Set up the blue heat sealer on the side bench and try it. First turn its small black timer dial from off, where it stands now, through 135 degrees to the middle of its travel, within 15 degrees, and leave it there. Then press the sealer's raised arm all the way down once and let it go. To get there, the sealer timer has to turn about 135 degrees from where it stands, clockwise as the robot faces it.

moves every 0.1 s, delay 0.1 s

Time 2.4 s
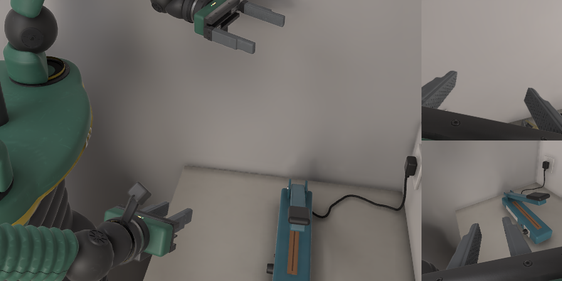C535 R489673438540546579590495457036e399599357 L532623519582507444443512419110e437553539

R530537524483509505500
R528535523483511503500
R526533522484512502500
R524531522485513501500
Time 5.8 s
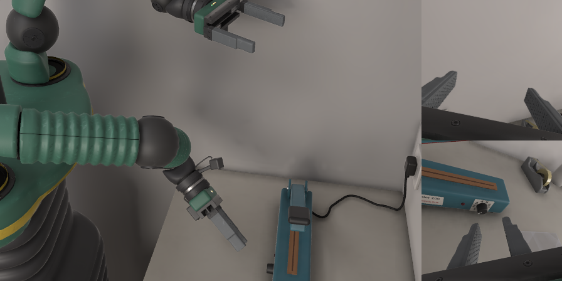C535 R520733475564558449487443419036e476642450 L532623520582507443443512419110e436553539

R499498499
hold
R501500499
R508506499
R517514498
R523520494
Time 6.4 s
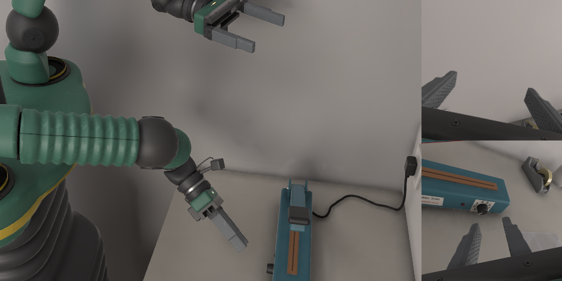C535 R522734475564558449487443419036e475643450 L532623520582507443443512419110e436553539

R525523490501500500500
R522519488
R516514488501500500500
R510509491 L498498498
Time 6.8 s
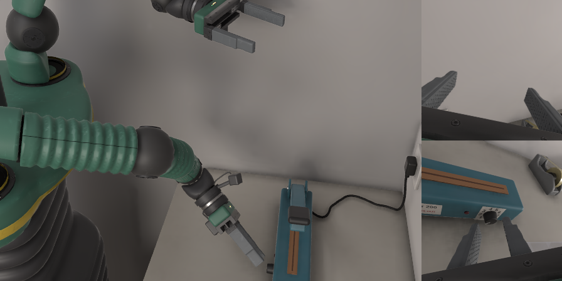C535 R532743472563558449487443419036e473650451 L532623520582507444443512419110e436553539

R505505494
R502501497
hold
hold
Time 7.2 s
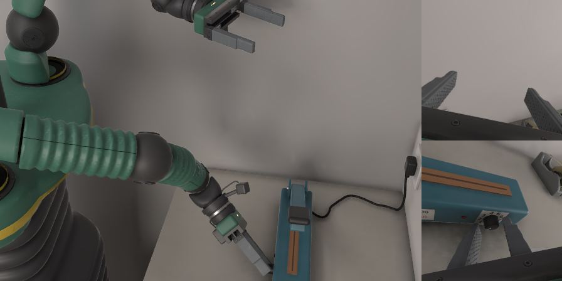C535 R535747469563558449487443419036e472652451 L532623520582507443443512419110e436553539

R499498499500500500464
hold
hold
hold
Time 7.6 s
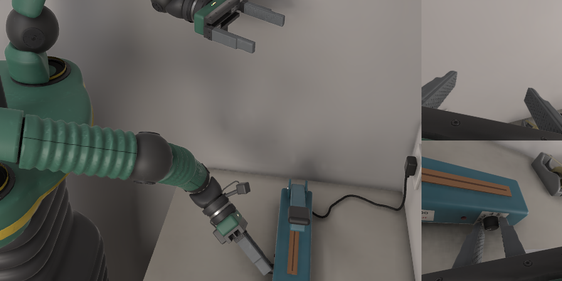C535 R536746469563558449487443419027e472652451 L532623520582507443443512419110e436553539

R498499500501500500500
R498499500505500499500
R498499500510500498500
R498499500515500498500
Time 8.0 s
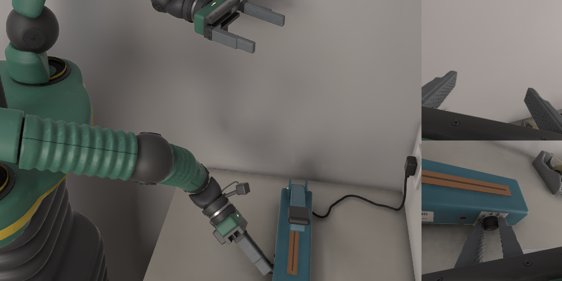C535 R535746469564559450486445417023e473651450 L532623520582507443443512419110e436553539

R499499500518500497500
R499499500520500497500
R499499500520500497500
R499499499520500497500
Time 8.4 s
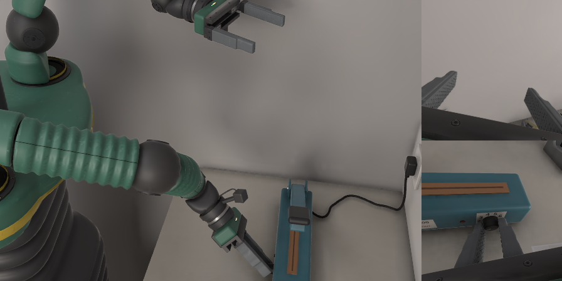C535 R535747469567568469485472405023e477646437 L532623520582507443443512419110e436553539

R499499499519500497500
R499499499519500497500
R499499499519500497500
R499499499519500497500
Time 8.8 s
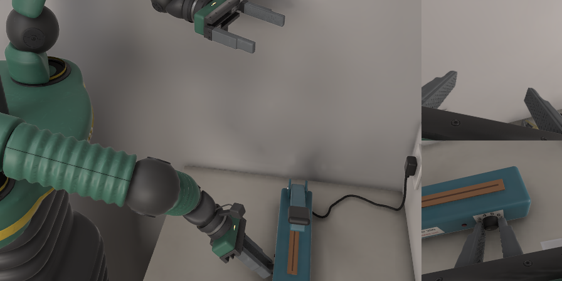C535 R535747470570571489484501401023e477644422 L532623520582507443443512419110e436553539

R499498499519500497500
R499498499520500497500
R499498499520501497500
R500498499519501496500
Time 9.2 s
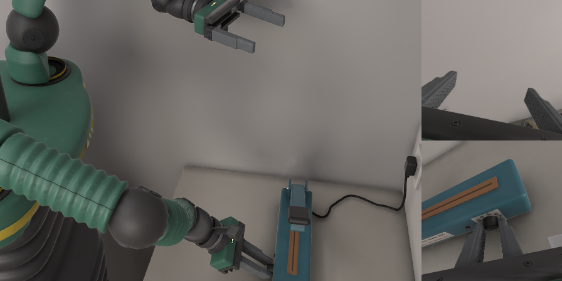C535 R535746470573568511485530406023e473647408 L532623520582507443443512419110e436553539

R499498498518501496500
R499499498516500497500e476522474
R499498498512500498511e475523479
R500498498506501499500
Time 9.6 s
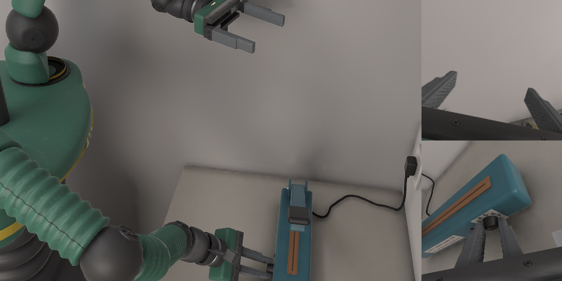C535 R535746470576560527487554417023e464655395 L532623520582507443443512419110e436553539

R499499498
hold
R499500500499500500500
R500499500495500501500
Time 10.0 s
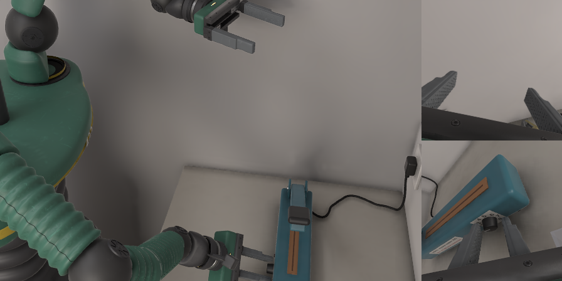C535 R535746470576558528487557419034e460659392 L532623520582507443443512419110e437553539

R499499499490500502500
R499499500485500502500
R499499500482500503500
R499498500480500504500
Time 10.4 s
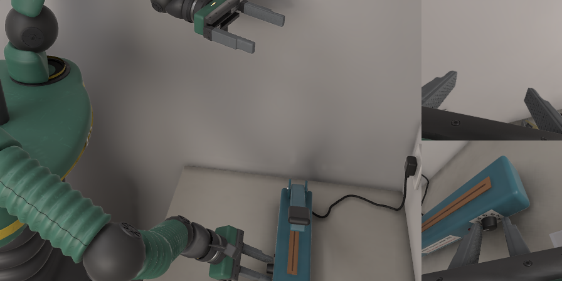C535 R535747470575564519486543411034e465655397 L532623520582507444443512419110e436553539

R499498500479500504500
R499499499479501503500
R499499499480501503500
R499498499480500504500
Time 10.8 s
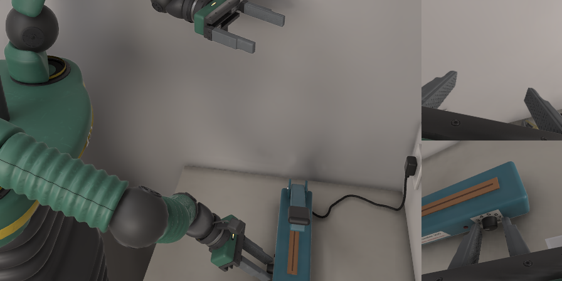C535 R535747469572570499484515402034e473649410 L532623520582507444443512419110e436553539

R498498500480500504500
R498498499480500503500
R499498499480501503500
R499499499480501504500
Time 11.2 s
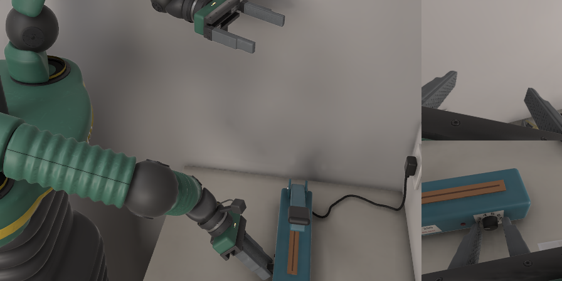C535 R535747469568570479485485402034e476647424 L532623520582507444443512419110e436553539

R498499499480500504500
R498498499480500503500
R498498499481500503500
R499498499484500503500
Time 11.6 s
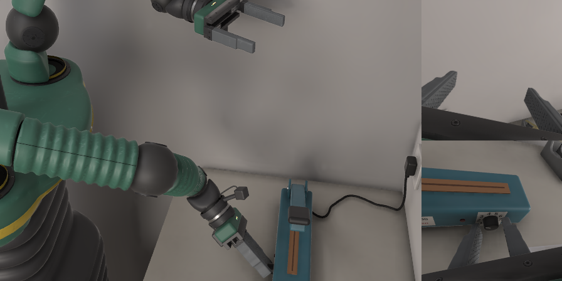C535 R535747469565564459486457411034e475649440 L532623520582507444443512419110e436553539

R499498499487500502500
R499498499493500501500
hold
R499498498500500500500
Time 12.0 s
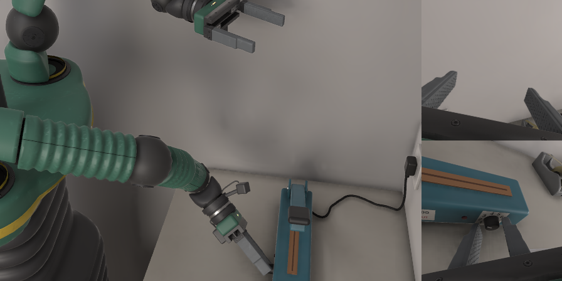C535 R535746469563559449487444418034e472653450 L532623520582507444443512419110e436553539

hold
hold
R499499499500500500466
hold
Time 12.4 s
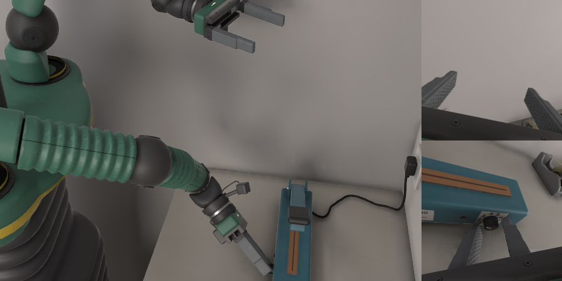C535 R535746469563559449487443418034e472653449 L532623520582507443443512419110e436553539

hold
hold
R499498500503500499500
R499498500507500498500
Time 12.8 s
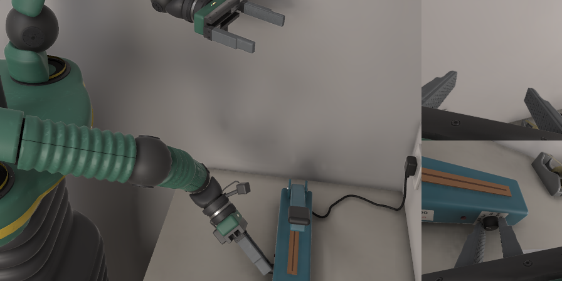C535 R535746469563559449487443419023e472653450 L532623520582507443443512419110e436553539

R499498499513500497500
R499498499517500497500
R499498499519500497500
R499497499519500497500
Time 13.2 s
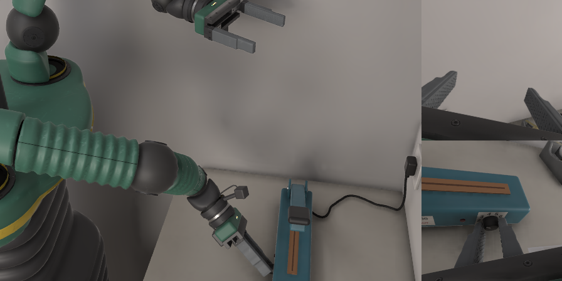C535 R535747469565565462486462409023e475649441 L532623520582507443443512419110e436553539

R499497499520500497500
R499497499520500496500
R500497499520501496500
R500497499519501497500
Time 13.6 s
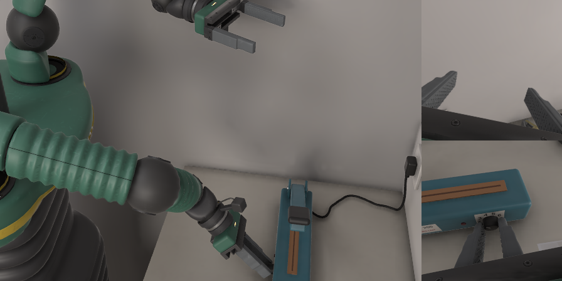C535 R535747470569571483485490402023e477646426 L532623520582507443443512419110e436553539

R500497499519501497500
R500497499519500496500
R500497498520500496500
R500497498520500496500
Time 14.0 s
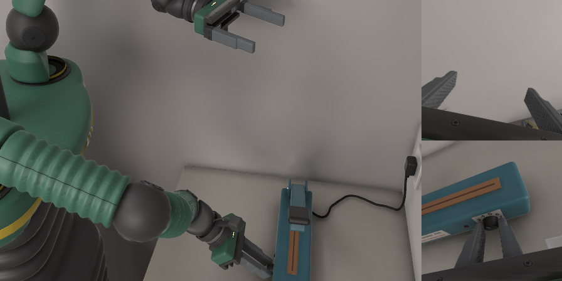C535 R535746470571570503485519403023e474647411 L532623520582507443443512419110e436553539

R500497498519501496500
R500497498519501496500
R500497498518501497500
R500497498515501497500
